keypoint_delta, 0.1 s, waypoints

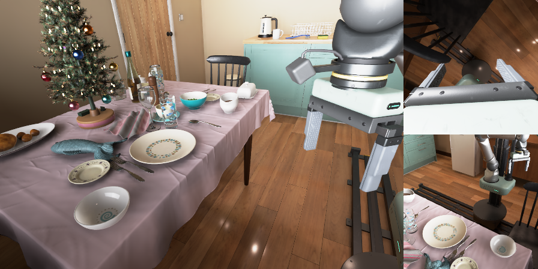R 200 217 293, -3 100 -6, -24 5 97, 110. Base. Camera 455, -3 47 88, 100 7 0

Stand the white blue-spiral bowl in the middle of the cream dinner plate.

R501500500500499500499499500 B500550500
